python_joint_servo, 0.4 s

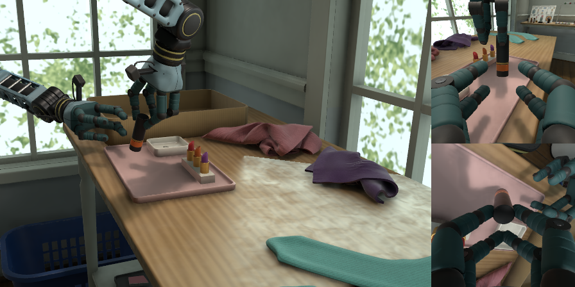R joints -40 119 22 95 -45 67 89, 450 -333 874, -7 37 -93, -14 92 38, 17, tips 19 -16 130, 19 17 131, -19 5 127, -19 -5 127. L joints 50 11 -88 86 -158 -4 -61, 413 -244 842, 19 -98 -7, -98 -19 0, 36, tips 19 26 131, 19 -26 131, -19 -26 131, -19 26 131. Torso joints 604. Camera -101 -1163 1126, 63 72 -29, 75 -66 2
right.servo_j([-0.697, 2.082, 0.387, 1.667, -0.777, 1.175, 1.550])
right.gripper.move(0.017)
right.move_thumb(0.019, -0.016, 0.130)
right.move_index(0.019, 0.017, 0.131)
right.move_middle(-0.019, 0.005, 0.127)
right.move_ring(-0.019, -0.005, 0.127)
left.servo_j([0.872, 0.187, -1.528, 1.499, -2.764, -0.076, -1.066])
left.gripper.move(0.036)
left.move_thumb(0.019, 0.026, 0.131)
left.move_index(0.019, -0.026, 0.131)
left.move_middle(-0.019, -0.026, 0.131)
left.move_ring(-0.019, 0.026, 0.131)
torso.move(0.604)

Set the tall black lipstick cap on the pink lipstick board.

right.servo_j([-0.907, 2.020, 0.518, 1.411, -0.451, 1.377, 1.268])
right.gripper.move(0.003)
right.move_thumb(0.019, 0.012, 0.115)
right.move_index(0.019, -0.026, 0.100)
right.move_middle(-0.019, -0.023, 0.105)
right.move_ring(-0.019, 0.023, 0.105)
left.servo_j([0.871, 0.188, -1.528, 1.499, -2.764, -0.077, -1.067])
left.move_thumb(0.019, 0.026, 0.132)
left.move_index(0.019, -0.027, 0.131)
